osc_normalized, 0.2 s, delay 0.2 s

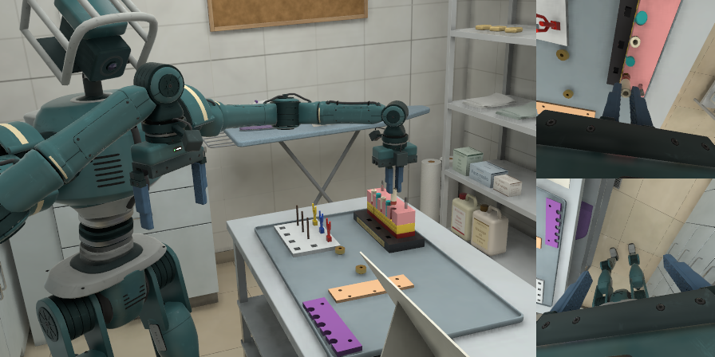R 396 -128 1229, 0 0 -100, 0 -100 0, 110. L 421 629 1019, -1 0 -100, 60 80 -1, 15. Base. Camera 1064 -689 1573, -60 73 -33, 78 62 -6

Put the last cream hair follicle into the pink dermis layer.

[0.000, 0.000, 0.000, 0.000, 0.000, 0.000, -1.00, 0.001, -0.001, -0.023, 0.007, 0.000, -0.006, 0.84, 0.000, 0.000, 0.000]
